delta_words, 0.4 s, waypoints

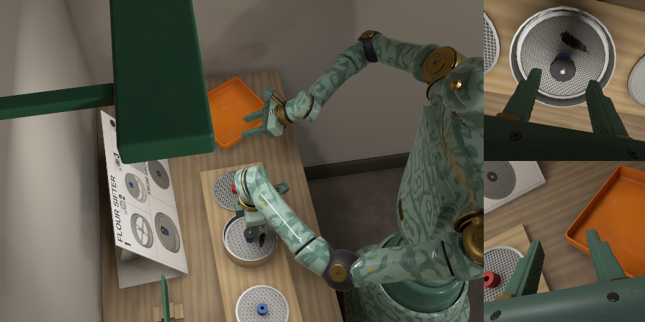R -3 1408 1051, -81 58 10, 12 -1 99, 48. L 10 1406 725, 0 100 0, 16 0 -99, 50. Base. Camera 1540, -1 84 55, 100 1 0

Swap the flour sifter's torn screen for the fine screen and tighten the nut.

R right 0 L left 4 down 29 cw 48 B500500500
